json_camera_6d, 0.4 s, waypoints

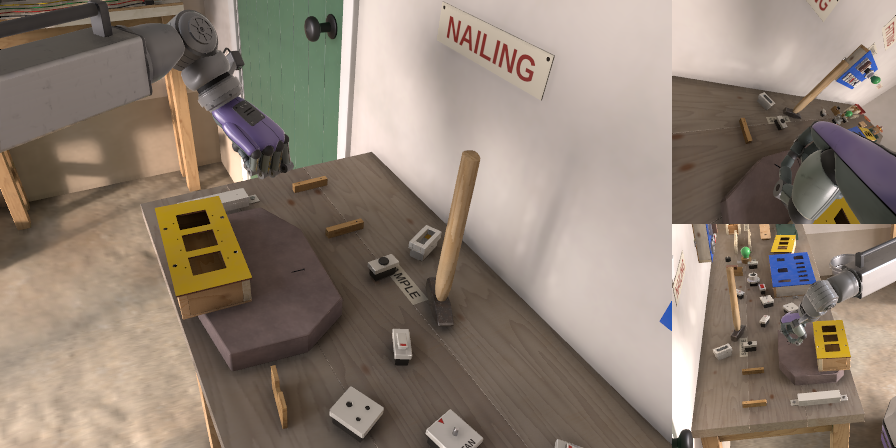R -111 -71 855, -4 78 62, 89 32 -34, 0, tips 17 42 103, 20 52 103, 7 33 70, -8 29 64, -17 31 56. Base. Camera 601, 3 -79 -62
{"arm": {"position": [-0.111, -0.071, 0.855], "rotation": [0.460, -0.538, 0.706, 0.887, 0.318, -0.336], "gripper": 0.000, "thumb": [0.017, 0.042, 0.103], "index": [0.020, 0.052, 0.103], "middle": [0.007, 0.033, 0.070], "ring": [-0.008, 0.029, 0.064], "little": [-0.017, 0.031, 0.056]}, "base": [0.000, 0.000, 0.000]}

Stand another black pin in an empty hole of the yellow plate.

{"arm": {"position": [-0.112, -0.079, 0.847], "rotation": [0.162, -0.606, 0.779, 0.986, 0.127, -0.106], "gripper": 0.000, "thumb": [0.019, 0.049, 0.099], "index": [0.022, 0.045, 0.098], "middle": [0.007, 0.033, 0.071], "ring": [-0.008, 0.029, 0.063], "little": [-0.017, 0.031, 0.057]}, "base": [0.000, 0.000, 0.000]}
